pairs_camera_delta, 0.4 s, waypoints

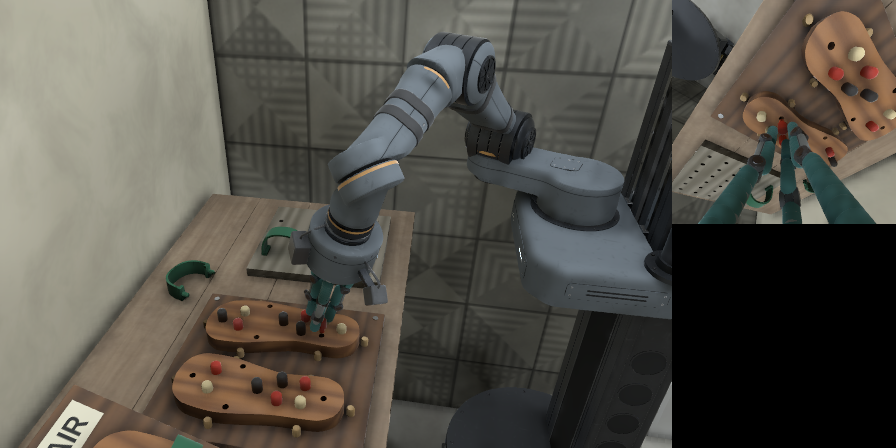R -27 144 861, -21 70 68, -27 63 -73, 19. Camera 648, 0 -84 -54

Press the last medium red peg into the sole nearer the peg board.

position x=-1 y=+8 z=+6 rotation rx=-0.8 ry=+0.4 rz=-0.7 grip=-5
